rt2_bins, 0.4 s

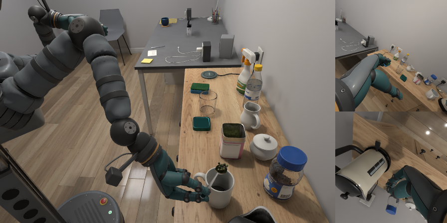R 326 -602 173, 56 -81 -14, -17 5 -98, 0, tips 15 39 124, 23 50 125, 6 52 125, -10 43 56, -22 42 51. L 401 63 382, 16 -86 -49, -99 -15 -6, 96, tips 15 12 123, 21 -106 124, 4 -106 125, -13 -107 122, -28 -104 102. Camera 137 -755 590, 47 64 -61, 77 -63 -7

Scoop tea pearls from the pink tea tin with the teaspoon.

0 139 132 128 102 203 123 255 128 128 128 128 128 128 128 128 128 128 128 128 128 128 128 128 129 128 128 128 128 0 128 128 128 128 128 128 128 128 128 128 128 128 128 128 128
